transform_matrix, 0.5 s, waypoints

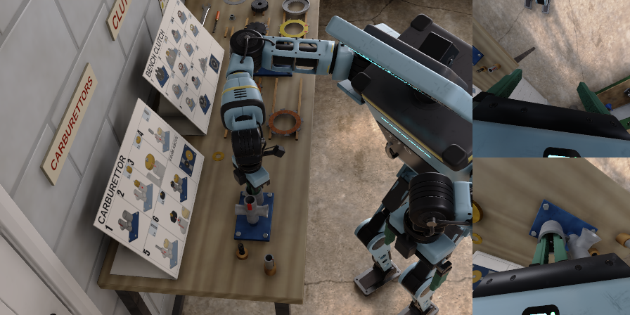R 483 -213 81, 0 0 -100, 0 100 0, 11. L 415 271 334, 0 0 -100, 0 100 0, 110. Base. Camera 877 548 1286, -27 -57 -77, -83 54 -11
right matrix: -1.000 0.002 -0.004 0.483 0.002 1.000 -0.003 -0.213 0.004 -0.003 -1.000 0.081; gripper: 0.011
left matrix: -1.000 0.000 0.000 0.415 0.000 1.000 0.000 0.271 0.000 0.000 -1.000 0.334; gripper: 0.110
base: 0.000 0.000 0.000

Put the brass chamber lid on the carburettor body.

right matrix: -1.000 0.003 -0.001 0.470 0.003 1.000 0.000 -0.244 0.001 0.000 -1.000 0.120
